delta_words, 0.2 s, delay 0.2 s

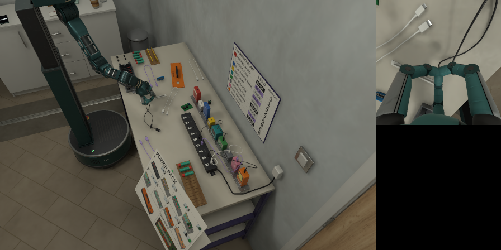R -238 1245 1223, 20 98 -2, -95 18 -26, 0, tips 0 -4 137, 7 4 137, -7 4 137. Base. Camera 1298, 1 77 64, 100 -1 0

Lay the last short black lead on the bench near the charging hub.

R left 5 down 38 away 31 tipaway 4 ccw 1 tipleft 2 open 16t500518484i477487477m523487477
